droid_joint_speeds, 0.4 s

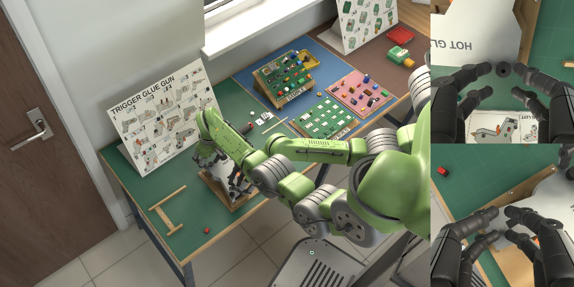R joints -30 -34 74 49 27 -67 91, 473 68 818, 38 37 -85, 70 -71 0, 6, tips 18 -11 147, 18 10 146, -18 11 147, -18 -11 146. L joints -16 30 30 26 30 -98 -56, 622 40 811, 6 -2 -100, 21 98 -1, 27, tips 19 22 147, 18 -21 146, -18 -20 146, -18 21 146. Torso joints 737. Base. Camera 122 643 2009, 36 -46 -81, -80 -61 0

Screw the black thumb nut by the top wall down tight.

[0.00, -0.01, 0.01, 0.01, 0.00, -0.01, 0.00, 0.96, 0.000, 0.000, 0.000, 0.000, 0.000, 0.000, 0.000, 0.003, 0.002, 0.000, 0.000, 0.000, -0.01, 0.00, 0.16, -0.21, -0.12, -0.04, 2.21, 0.78, 0.000, 0.003, 0.000, 0.000, 0.000, 0.000, 0.000, 0.000, 0.000, 0.000, 0.000, 0.000, -0.004, 0.000, 0.000, 0.000]
